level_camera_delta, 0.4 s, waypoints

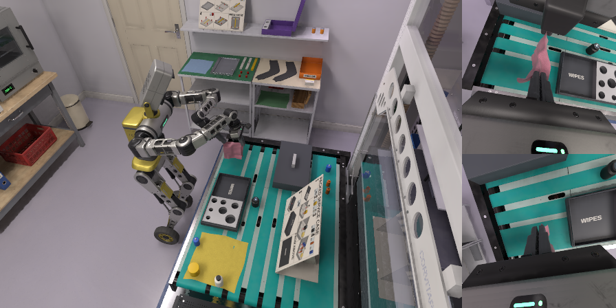R 23 1173 1231, 30 95 -7, -24 0 -97, 3. L -86 1175 1257, 65 75 -16, -24 0 -97, 2. Base. Camera 1370, -3 71 70, 100 4 0

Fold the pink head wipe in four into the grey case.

R499505411500501500503 L499505413500501499501 B500500500
